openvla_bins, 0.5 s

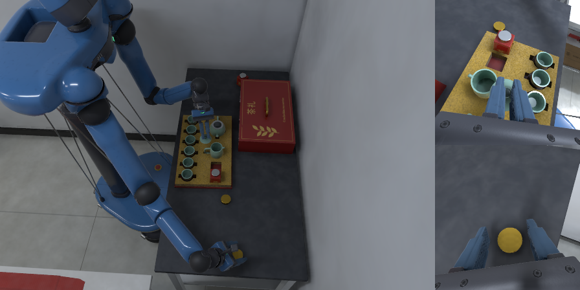R 81 420 1253, 63 12 77, 47 72 -50, 61. L -54 -41 1449, 12 98 18, -99 14 -9, 13. Base. Camera 1313, -1 -57 -82

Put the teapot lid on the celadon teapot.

128 128 128 128 128 128 166 164 69 179 128 97 83 1 128 128 128
